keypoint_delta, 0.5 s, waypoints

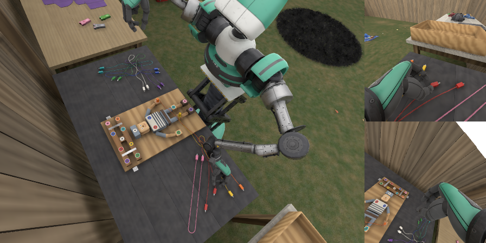R -110 414 592, 0 100 0, -84 0 -55, 8, tips 22 31 125, 21 63 125, 5 45 116, -9 32 67, -20 34 61. L 286 901 133, -18 78 -59, -95 1 30, 8, tips 22 -30 124, 21 -63 126, 5 -44 116, -9 -33 67, -20 -34 60. Base. Camera 928, 11 88 46, 99 -12 0

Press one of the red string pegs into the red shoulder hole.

R499500500505501503497501498t500500500i500500500m500500500r500500500l501500501 L497516491493500501502500498t500499501i500500500m500500500r500500501l501500500 B500500500
